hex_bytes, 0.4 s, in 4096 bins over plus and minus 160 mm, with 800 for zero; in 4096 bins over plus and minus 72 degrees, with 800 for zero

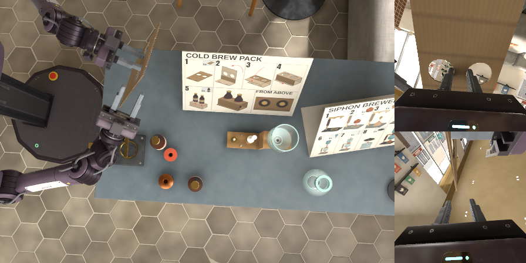R -182 992 196, 45 -47 76, -89 -29 35, 41. L -178 1095 312, 89 34 -31, 23 27 94, 29. Camera 1436, -1 100 9, 100 1 0

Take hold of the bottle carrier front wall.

7F780080B7DC7ED81DA188037C87D48147CE82CFF7
